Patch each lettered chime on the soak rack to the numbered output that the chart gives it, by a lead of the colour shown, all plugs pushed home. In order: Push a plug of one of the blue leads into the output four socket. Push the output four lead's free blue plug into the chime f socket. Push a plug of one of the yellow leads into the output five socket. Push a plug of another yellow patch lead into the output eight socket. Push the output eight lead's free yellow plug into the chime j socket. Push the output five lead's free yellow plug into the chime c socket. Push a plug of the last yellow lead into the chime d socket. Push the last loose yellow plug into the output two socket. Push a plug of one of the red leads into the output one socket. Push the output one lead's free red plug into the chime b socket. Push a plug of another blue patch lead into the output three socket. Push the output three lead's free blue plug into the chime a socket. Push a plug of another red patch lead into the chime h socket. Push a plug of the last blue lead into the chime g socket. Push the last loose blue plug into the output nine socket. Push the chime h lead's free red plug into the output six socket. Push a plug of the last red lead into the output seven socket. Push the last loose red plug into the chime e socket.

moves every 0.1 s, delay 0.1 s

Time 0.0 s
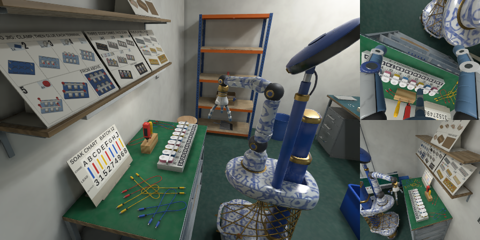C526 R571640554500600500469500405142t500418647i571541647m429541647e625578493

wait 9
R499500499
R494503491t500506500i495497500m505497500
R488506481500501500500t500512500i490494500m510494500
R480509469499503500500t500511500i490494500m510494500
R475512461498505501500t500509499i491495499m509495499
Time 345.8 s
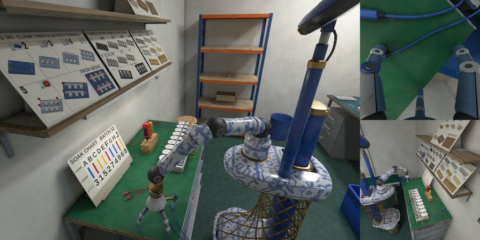C526 R470703398497599485474485405142t500417647i571541647m429541647e537601435

R498489499
R500483500
R500478500
R500473500e507484499
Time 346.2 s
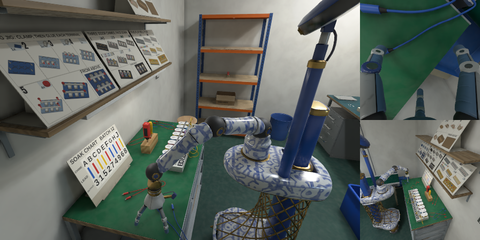C526 R469697397496599485474484405142t500418647i571541647m429541647e538597436

R500478500
R501488500
hold
hold
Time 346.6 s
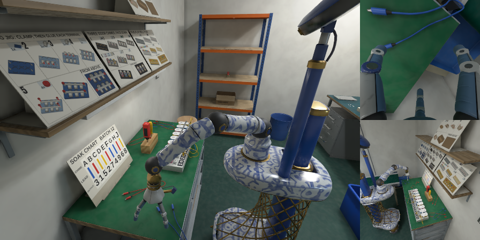C526 R469691397496599485474484405142t500418647i571541647m429541646e540594436

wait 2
B500501500
B504507500
B510519500
B516533500
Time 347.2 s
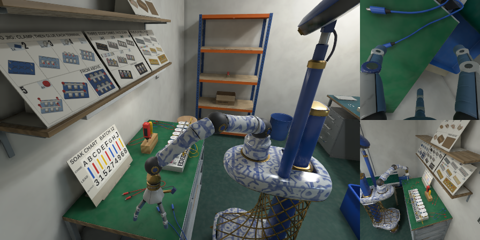C526 R467691395496599485474484405142t500418647i571541647m429541647e537594433

B521544500
B525551500
B527553500
B526551500
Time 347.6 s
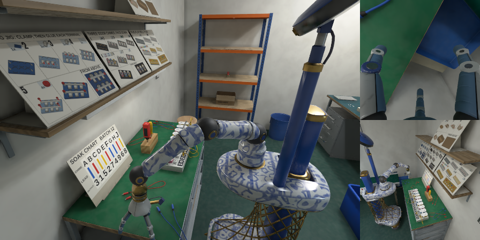C526 R452691378496599485474484405142t500418647i571541647m429541647e522594416

B523545500
B517535499
B511522499
hold
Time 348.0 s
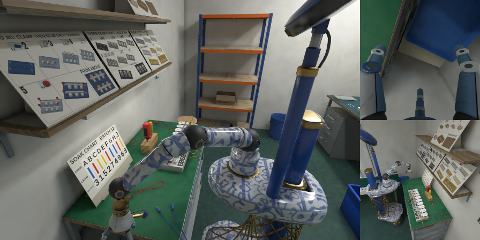C526 R441691365496599485474485405142t500418647i571541647m429541646e511594404

R501498502
hold
hold
hold
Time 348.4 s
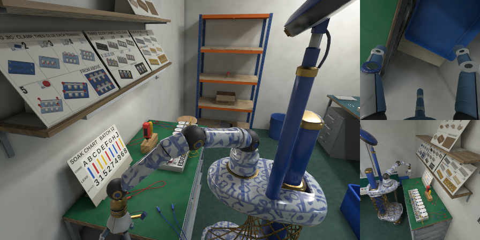C526 R441691365496599485474484405142t500418647i571541647m429541646e511594404

hold
hold
hold
R498496519500498500500
R496493538500495500500
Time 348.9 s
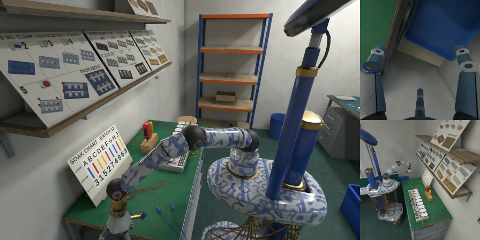C526 R441691366496599485474484405142t500418647i571541647m429541647e511593405

R495490551500491500500
R495490553500487500500
R494489555501486500500
R494489556501486500500
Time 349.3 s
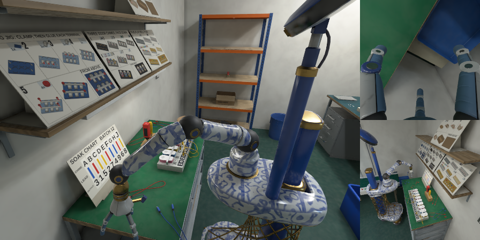C526 R438687389498599485491484402142t500418647i571541647m429541646e509585418

R494489556500486499500
R495490555500486499500
R494490555500486500500e496496528
R494490555500486500500
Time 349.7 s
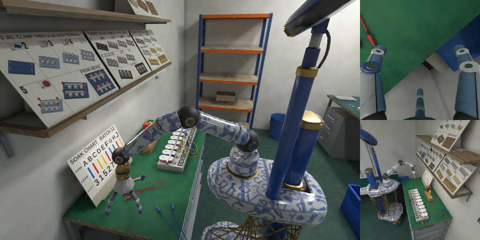C526 R436683410501599484509484402142t500418647i571541647m429541646e507582431

R494491552500488500500
R495494547500491500500
R497501534500495500500
R498506521
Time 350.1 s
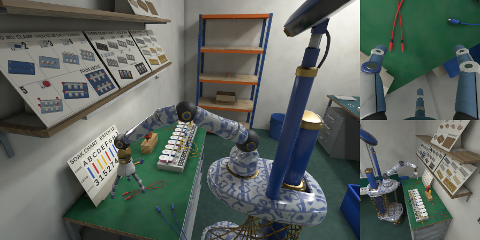C526 R434680431503599484524484404142t500418647i571541647m429541646e505582442

R499507510501499500500
R499504505
hold
hold
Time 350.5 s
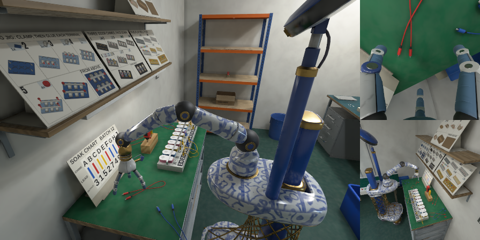C526 R434682435504599485525485405142t500418647i571541647m429541646e504584443

hold
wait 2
R500499499
hold
hold
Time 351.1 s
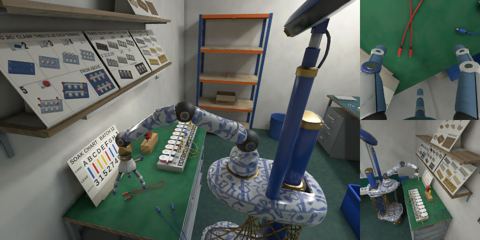C526 R434682434504599485525485404142t500418647i571541647m429541646e505584443

hold
R500509489
R500519477
R500528471
R500532473
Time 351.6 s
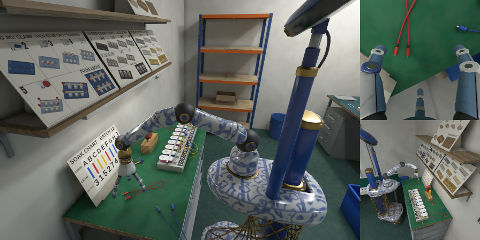C526 R434687428504599485525485404142t500418647i571541647m429541646e503588439

R500530483
R500526492
R500520498
R501515500
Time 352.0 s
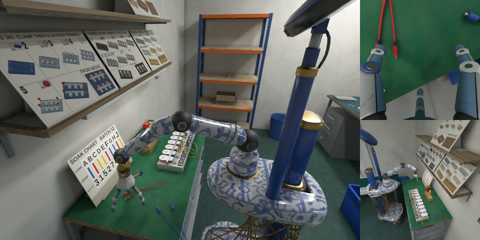C526 R434699422504599485525485404142t500418647i571541647m429541646e500595437

R501510500
R501507499
R505504493
R510502486
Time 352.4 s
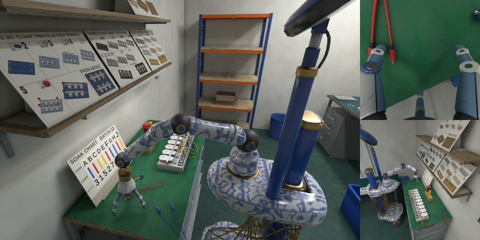C526 R434703422504599485525485404142t500418647i571541647m429541646e500596436

R514500482t500501500
R513499482
R508496488
R503492495t500502500e503494495
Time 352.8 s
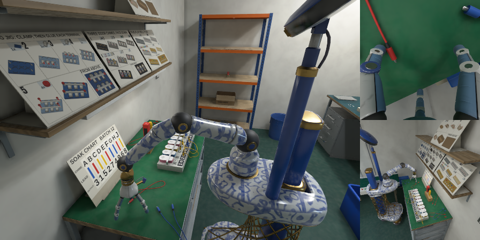C526 R439703415503599485525485404142t500417646i571541647m429541646e502592433

R501486499t500501500e504491497
R500481500e505489499
R500475501t500499500e506486501
R500474501e506486501
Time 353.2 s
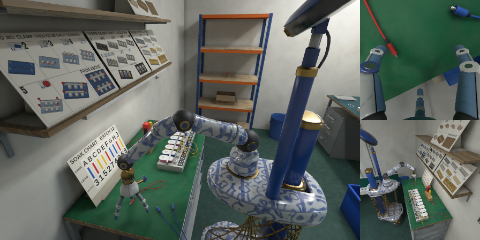C526 R439697414503599485525485404142t500419646i571541647m429541646e504587432

R500482500e503491501
R500493500e501497500
hold
hold
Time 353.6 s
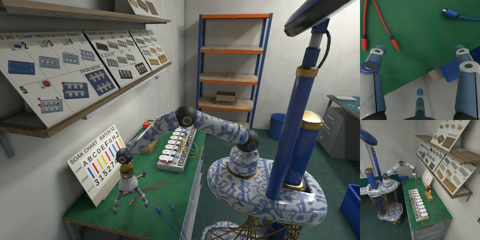C526 R439691414503599485525485404142t500418646i571541647m429541646e505585432

R500498507498509499500t500504500i497499500m502498500
R500497514497518499500t500509500i492496500m507495500
R500497518495527499500t500512500i490494500m510494500
R500497517494532499500t500511500i490494500m510494500
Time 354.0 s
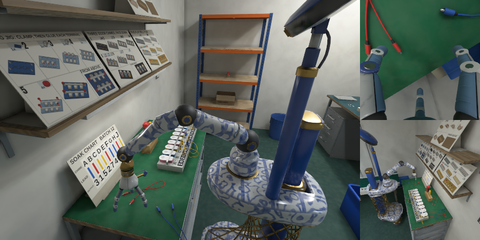C526 R439690418502598482509482402136t500424647i566538647m434538647e506583436

R499496517493535498500t500508500i491495500m510495500
R500497517492535496500t500506500i490495500m510494500
R500497516490535495500t500505500i490495500m510494500
R500497517490535495500t500505500i491494500m510494500e503493513
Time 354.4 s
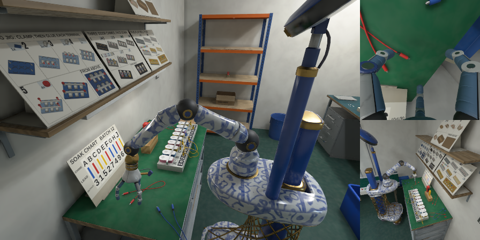C526 R439689424494596472460472413110t500435647i554531647m446531647e507579442

R500497516489535494500t500506500i491494500m510494500e503494512
R500497516489535493500t500508500i490494500m510494500
R500497517488533492500t500509500i490494499m510494497
R500497517488532492500t500509500i490494494m510494493
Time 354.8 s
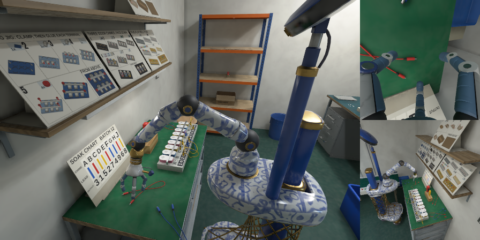C526 R438688431486592463421467448087t500443647i543525647m458524647e509577447

R500498517487532491500t500508500i489494490m510494489
R500500516487529491500t500508500i489494487m511494489
R500507513491520493500t500511495i490495491m510494492
R500512509495510497500t500512490i491495495m510495496
